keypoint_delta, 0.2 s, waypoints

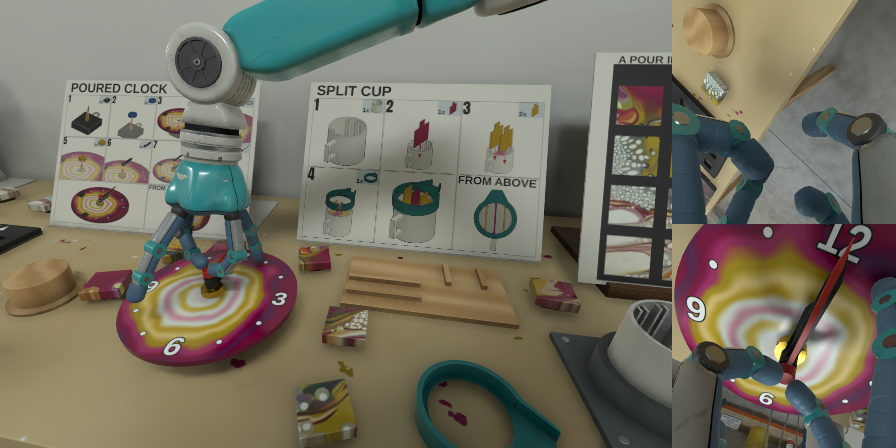R -148 218 309, -13 97 -20, 84 0 -55, 8, tips 0 -10 111, 78 0 121, 0 11 112, -78 0 121. L -393 151 134, -20 86 46, 88 36 -30, 32, tips 0 26 122, 19 0 91, 0 -20 123, -19 0 91. Base. Head -34 27. Camera 1156, 0 45 89, 100 0 0

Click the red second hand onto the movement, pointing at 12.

R500500500506501495492501504t500509493i502500499m500486490r498500499 L500500500496498501504502499t500499499i500500500m500500500r500500500 B500500500 E500500
